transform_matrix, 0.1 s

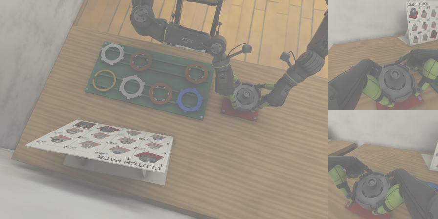R 490 265 53, -2 58 -81, 100 3 0, 66, tips 14 -7 124, 14 104 124, 6 44 66, -10 41 59, -21 41 54. L 494 336 55, 1 -56 -83, -100 -1 0, 67, tips 12 10 123, 14 -100 125, 6 -44 67, -10 -41 59, -21 -41 53. Base. Camera 873 87 881, -29 -11 -95, -25 97 -3
right matrix: -0.021 1.000 -0.019 0.490 0.812 0.029 0.583 0.265 0.584 -0.003 -0.812 0.053; gripper: 0.066; thumb: 0.014 -0.007 0.124; index: 0.014 0.104 0.124; middle: 0.006 0.044 0.066; ring: -0.010 0.041 0.059; little: -0.021 0.041 0.054
left matrix: 0.011 -1.000 0.007 0.494 -0.831 -0.013 -0.557 0.336 0.557 0.001 -0.831 0.055; gripper: 0.067; thumb: 0.012 0.010 0.123; index: 0.014 -0.100 0.125; middle: 0.006 -0.044 0.067; ring: -0.010 -0.041 0.059; little: -0.021 -0.041 0.053
base: 0.000 0.000 0.000

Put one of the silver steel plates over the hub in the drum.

right matrix: -0.028 0.999 -0.025 0.488 0.810 0.037 0.586 0.263 0.586 -0.004 -0.810 0.052; gripper: 0.068; thumb: 0.014 -0.010 0.123; index: 0.014 0.106 0.123; ring: -0.010 0.041 0.060
left matrix: 0.010 -1.000 0.006 0.494 -0.830 -0.012 -0.558 0.338 0.558 0.000 -0.830 0.054; gripper: 0.069; thumb: 0.013 0.013 0.122; index: 0.013 -0.101 0.125; middle: 0.006 -0.044 0.066; ring: -0.010 -0.041 0.060; little: -0.021 -0.041 0.054
